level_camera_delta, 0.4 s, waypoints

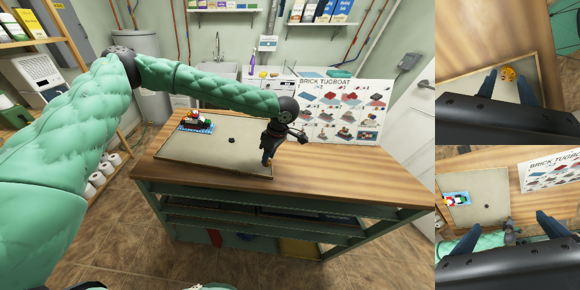R 263 -18 621, 0 100 0, 100 0 -8, 110. L 201 421 406, 0 100 0, -70 -1 -71, 41. Camera 469, 0 65 76, 100 0 0

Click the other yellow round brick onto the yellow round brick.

R500500501500500500500 L499514500
